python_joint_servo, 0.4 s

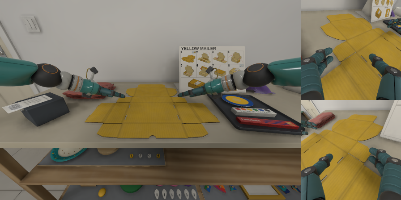R joints 61 57 -66 76 126 -21 48, 636 -176 861, 55 66 -52, 66 -72 -22, 90, tips 0 -54 146, 12 53 147, -12 53 147. L joints 62 56 -68 76 122 -19 51, 638 167 857, 55 -64 -53, -66 -73 18, 90, tips 0 54 146, 12 -53 147, -12 -53 147. Torso joints 478. Base. Head 0 28. Camera 199 0 1060, 88 0 -47, 0 -100 0
right.servo_j([1.058, 0.992, -1.153, 1.328, 2.198, -0.366, 0.840])
right.gripper.move(0.090)
right.move_thumb(0.000, -0.054, 0.146)
right.move_index(0.012, 0.053, 0.147)
right.move_middle(-0.012, 0.053, 0.147)
left.servo_j([1.082, 0.975, -1.186, 1.328, 2.131, -0.337, 0.893])
left.gripper.move(0.090)
left.move_thumb(0.000, 0.054, 0.146)
left.move_index(0.012, -0.053, 0.147)
left.move_middle(-0.012, -0.053, 0.147)
torso.move(0.478)
base.move(0.000, 0.000, 0.000)
head.move(-0.001, 0.487)

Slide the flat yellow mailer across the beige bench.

right.servo_j([1.030, 0.973, -1.126, 1.301, 2.204, -0.378, 0.803])
left.servo_j([1.060, 0.951, -1.170, 1.306, 2.130, -0.337, 0.867])
